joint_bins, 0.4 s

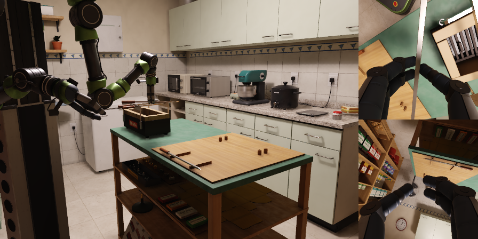R joints -11 -29 141 1 -35 -133, 439 -82 288, 53 60 -60, -84 41 -34, 15, tips 0 -17 145, 12 16 146, -12 16 147. L joints 70 0 128 -25 -103 -142, 175 571 228, 6 -11 -99, -48 87 -12, 1, tips 0 8 144, 12 -9 146, -12 -9 146. Torso joints 792. Base. Camera 1097 -708 440, -49 85 -20, 87 50 -2

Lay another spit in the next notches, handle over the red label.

128 128 128 128 128 128 32 128 128 128 128 128 128 128 128 128 173 153 97 129 134 130 0 128 128 128 128 128 128 128 128 128 128 128 128 128
